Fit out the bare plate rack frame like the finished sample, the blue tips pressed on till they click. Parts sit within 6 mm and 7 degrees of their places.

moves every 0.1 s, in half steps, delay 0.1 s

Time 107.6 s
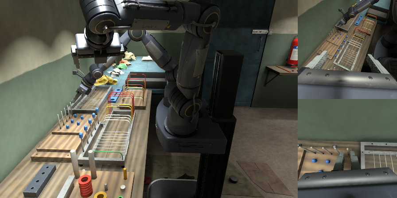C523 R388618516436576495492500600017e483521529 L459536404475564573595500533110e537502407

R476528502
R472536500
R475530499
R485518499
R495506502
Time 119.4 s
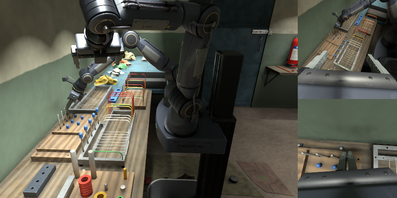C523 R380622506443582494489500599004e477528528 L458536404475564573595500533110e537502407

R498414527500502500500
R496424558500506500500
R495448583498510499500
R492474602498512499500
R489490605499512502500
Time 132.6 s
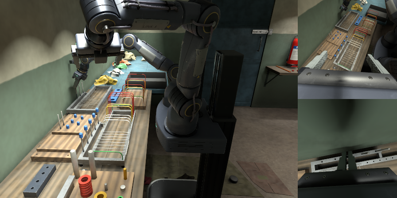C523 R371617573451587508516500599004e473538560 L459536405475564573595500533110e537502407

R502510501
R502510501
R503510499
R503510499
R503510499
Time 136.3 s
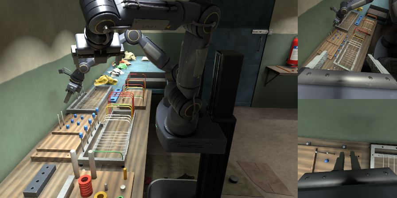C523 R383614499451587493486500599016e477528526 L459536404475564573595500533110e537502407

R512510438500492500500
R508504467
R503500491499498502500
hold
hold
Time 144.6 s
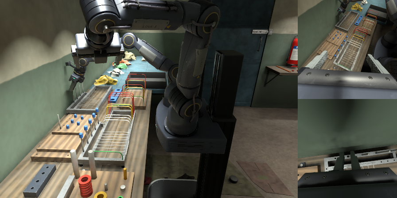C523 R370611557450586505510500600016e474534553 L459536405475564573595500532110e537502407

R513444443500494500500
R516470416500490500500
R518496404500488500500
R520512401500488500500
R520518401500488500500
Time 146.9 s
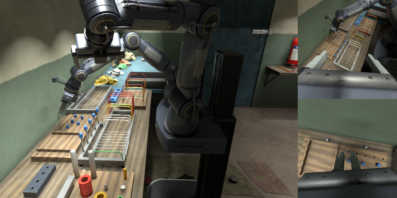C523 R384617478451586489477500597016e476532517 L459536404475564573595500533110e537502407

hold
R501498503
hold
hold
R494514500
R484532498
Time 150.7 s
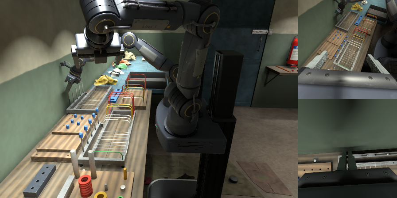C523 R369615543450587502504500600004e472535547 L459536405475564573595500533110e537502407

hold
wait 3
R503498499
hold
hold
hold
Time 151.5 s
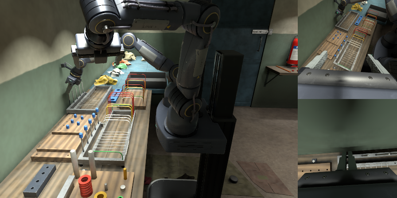C523 R369615543450587502504500600004e472535547 L459536405475564573595500533110e537502407

R502500501
R502506501
R501510503
R501510503
R502508501
R504510501
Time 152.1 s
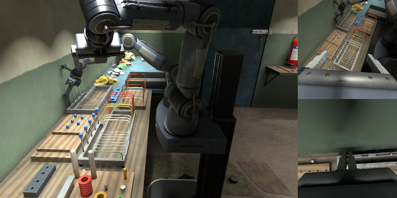C523 R369617543450587502504500600004e471536547 L459536405475564573595500533110e537502407

R504510501
R504514501
R502510501
R502510501
R502510501
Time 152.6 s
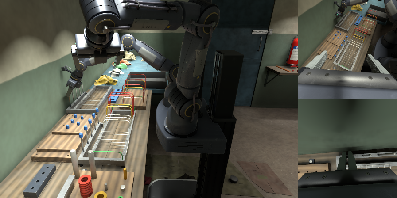C523 R369621543450587502504500600004e470538547 L459536405475564573595500532110e537502407

R502510501
R502508501
R502506501
hold
hold
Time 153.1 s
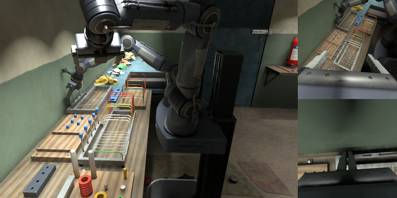C523 R369623543450587502504500600004e470539547 L459536405475564573595500533110e537502407

R502498501500500500512
hold
hold
hold
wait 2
R502488501
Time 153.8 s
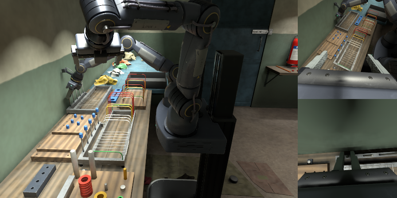C523 R369623543450587502504500600016e470539547 L459536405475564573595500533110e537502407

R502466501
R504438500
R507416492
R514420480500498500500
R525452462500494500500
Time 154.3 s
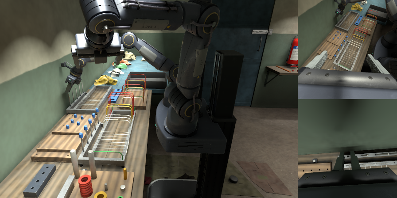C523 R370609541450586502504500600016e474531546 L459536405475564573595500532110e537502407

R536492443500492500511
R544524427500490500500
R549542420500490500500
R552554417500490500500
R549562424500490500500
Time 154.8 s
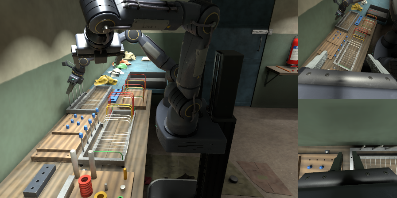C523 R380612523450586498496500600027e479525538 L459536405475564573595500532110e537502407

R541572436500492500500
R533576450500494500500
R521564472500496500500
R510542491
R505522498498498499500
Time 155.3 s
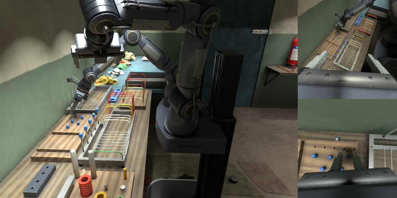C523 R389630510450586495490500599027e476529529 L459536404475564573595500533110e537502407

hold
hold
hold
R501512503
R500526504
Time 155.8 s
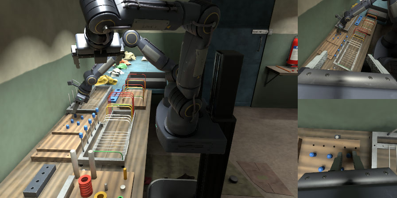C523 R389632510450587494489500599027e475530530 L459536404475564573595500533110e537502407

R500534504
R501528503
R502518501
R502508501
hold
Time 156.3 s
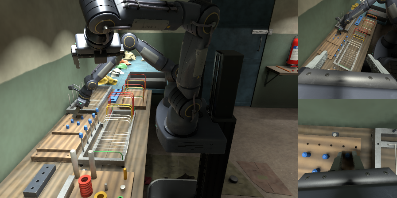C523 R389639510450587494489500599027e472534528 L459536404475564573595500533110e537502407

hold
R501498503500500500473
hold
hold
hold
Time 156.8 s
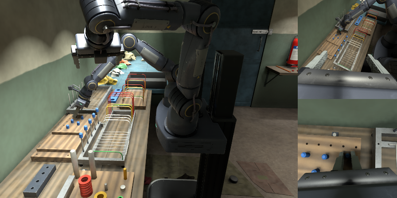C523 R389639510450587494489500599014e472534528 L459536404475564573595500533110e537502407

hold
hold
R502494501
R501474503
R498452510500502500500
R490432526500504500500
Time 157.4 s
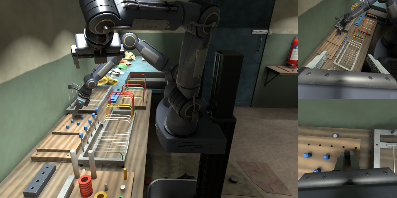C523 R388634511450587495490500599014e474531530 L459536404475564573595500532110e537502407

R478420543500506500500
R467424560500508500500
R462430573500508500500
R461436577500508500500
R458438578500510500500
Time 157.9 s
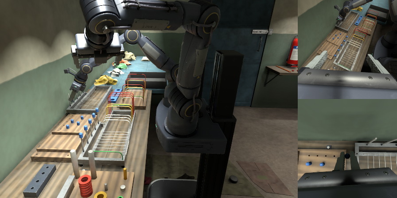C523 R379615527450587498497500600014e477527541 L459536405475564573595500533110e537502407

R461450575500510500500
R463462572500510500500
R472488553
R484510530501504503500
R495512513
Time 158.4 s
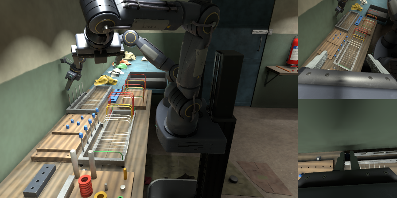C523 R370608542450587502504500600014e474532547 L458536405475564573595500533110e537502407

hold
hold
hold
R502512501498500499500
R500522500
R500524500
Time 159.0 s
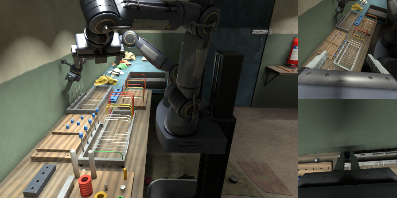C523 R370611543450587502504500600014e473534547 L459536405475564573595500533110e537502407

R500514500
R502514501
R504514501
hold
R504504501
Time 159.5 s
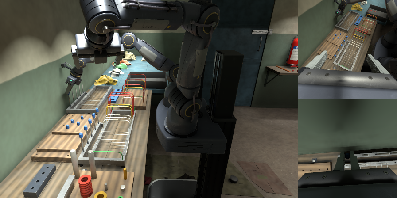C523 R370615543450586502504500600014e472535547 L459536405475564573595500533110e537502407

hold
hold
R502508501
R504512501
R504520501
R503528503
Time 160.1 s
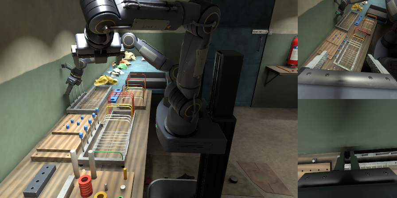C523 R370616543449586502504500600014e472535547 L459536404475564573595500533110e537502407

R504532501
R506536502
hold
hold
hold
R507516503
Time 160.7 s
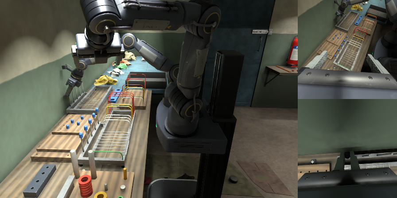C523 R369617543448585502504501600014e471536547 L459536404475564573595500533110e537502407

R507506503
R506502502
R504500501500500496510
R504500501501500498500
hold
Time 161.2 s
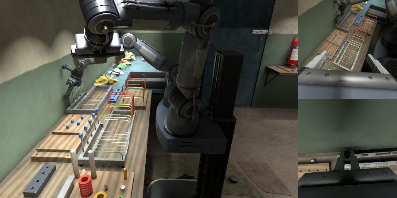C523 R370617543450587502504501600014e471536547 L458536405475564573595500532110e537502407

hold
hold
hold
R502492501
R503470499
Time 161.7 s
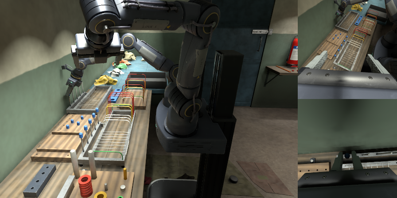C523 R370617543450587502504500600024e471536547 L459536405475564573595500533110e537502407

R504448495
R510444478500498500500
R520458456500494500503
R530490432500490500500
R536520413500488500500
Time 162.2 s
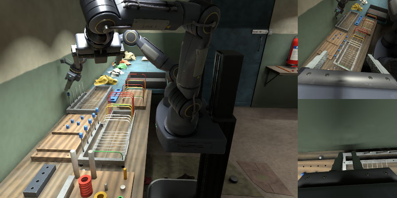C523 R374607534450587500500500600024e476529544 L459536405475564573595500532110e537502407

R539538406500488500500
R542542405500488500500
R542544405500488500500
R541546406500488500500
R540550410500488500500
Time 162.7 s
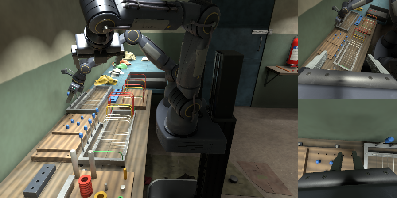C523 R384619507450587494488500599027e477527531 L459536404475564573595500533110e537502407

R536556420500490500500
R526554441498492499500
R516544468
R508524490
R504508500
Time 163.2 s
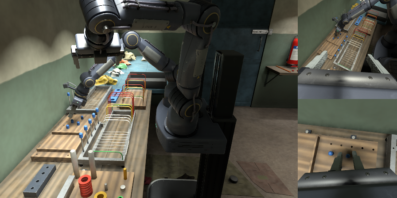C523 R390631494451587491483500599027e475531522 L458536404475564573595500533110e537502407

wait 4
R501498503
hold
R501498503
hold
hold
R501514503
R501528503
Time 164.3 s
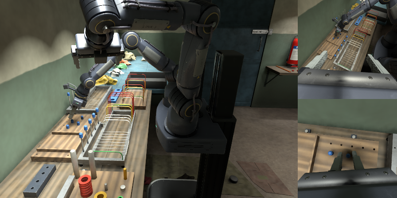C523 R390632494451587491483500599027e475532522 L459536404475564573595500533110e537502407

R500532504
R503528503
R504518501
R504508501
R502502501
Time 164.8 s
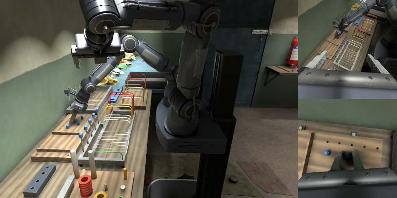C523 R390639494451587491483500599027e473535520 L459536404475564573595500533110e537502407

hold
hold
R501498503499500502473
hold
hold
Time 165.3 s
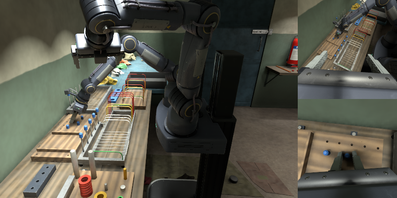C523 R390639494451587491483500599027e473535520 L459536404475564573595500533110e537502407

hold
hold
hold
R502494501
R503476503
R501454509
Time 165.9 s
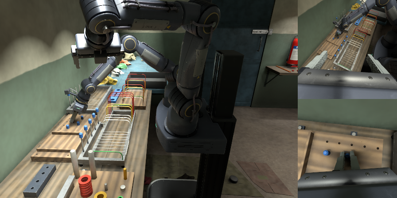C523 R390639494451587491483500599014e473535520 L459536404475564573595500533110e537502407

R495432526500502500500e514468537
R489422547500506500500e516466549
R481428568500508500500
R479438580500510500500
R477446585500510500500
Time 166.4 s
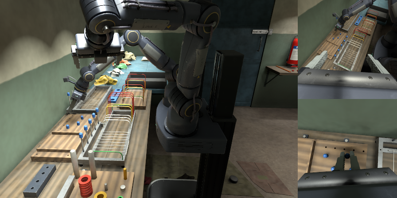C523 R386621506450587493487500599014e478526532 L459536404475564573595500532110e537502407

R475448589500510500500
R477452592500512500500
R477452592500512500500
R475454591500512500500
R474456593500512500500
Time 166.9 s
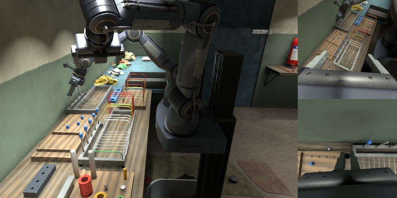C523 R379608530450587499498500600014e479525545 L459536404475564573595500533110e537502407

R476464593502512501500
R475474595502512501500
R475498589500512500500
R481522574500510500500
R490534545
